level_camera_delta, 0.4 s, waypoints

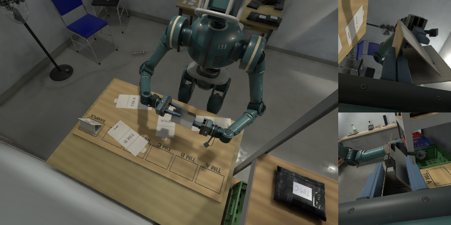R 56 778 478, 90 0 -43, -43 0 -90, 36. L 104 832 452, -91 0 42, 0 -100 -1, 1. Base. Camera 1050, 0 85 52, 100 0 0

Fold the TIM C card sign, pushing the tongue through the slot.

R495500490500500500499 L500500500500500500499 B500500500
